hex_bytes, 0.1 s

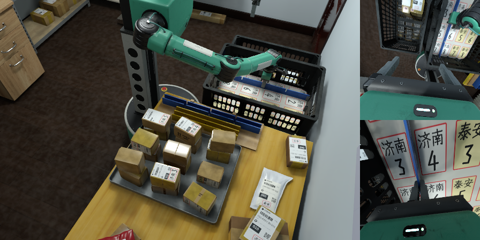R 492 1220 1211, 0 100 1, -39 1 -92, 4. L 410 870 1446, 0 100 0, -39 0 -92, 110. Base. Camera 1916, 0 79 61, 100 0 0

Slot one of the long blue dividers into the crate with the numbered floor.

8078038047FE7F87FCD6E800800800800800800000800800800
